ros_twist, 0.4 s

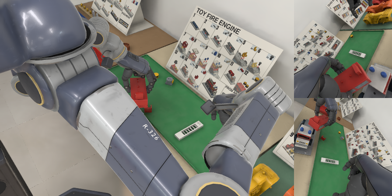R 441 -288 192, 0 0 -100, 47 88 0, 41, tips 15 8 125, 15 85 125, 7 44 75, -10 40 66, -22 39 60. L 370 0 161, 0 -1 -100, -86 51 0, 47, tips 15 -16 124, 24 -79 125, 6 -79 125, -10 -42 56, -22 -41 51. Base. Camera -5 -564 748, 43 59 -68, 81 -58 1

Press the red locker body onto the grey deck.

right_twist: {linear: {x: 0.000, y: 0.000, z: 0.000}, angular: {x: 0.00, y: 0.00, z: 0.00}}
right_gripper: {position: 0.041}
right_thumb: {thumb_x: 0.000, thumb_y: 0.000, thumb_z: 0.000}
right_index: {index_x: 0.000, index_y: 0.000, index_z: 0.000}
right_middle: {middle_x: 0.000, middle_y: 0.000, middle_z: 0.000}
right_ring: {ring_x: 0.000, ring_y: 0.000, ring_z: 0.000}
right_little: {little_x: 0.000, little_y: 0.000, little_z: 0.000}
left_twist: {linear: {x: -0.094, y: 0.072, z: -0.005}, angular: {x: 0.02, y: -0.01, z: 0.97}}
left_gripper: {position: 0.033}
left_thumb: {thumb_x: 0.000, thumb_y: 0.000, thumb_z: 0.000}
left_index: {index_x: 0.000, index_y: 0.000, index_z: 0.000}
left_middle: {middle_x: 0.000, middle_y: 0.000, middle_z: 0.000}
left_ring: {ring_x: 0.000, ring_y: 0.000, ring_z: 0.000}
left_little: {little_x: 0.000, little_y: 0.000, little_z: 0.000}
cmd_vel: {linear: {x: 0.000, y: 0.000}, angular: {z: 0.000}}
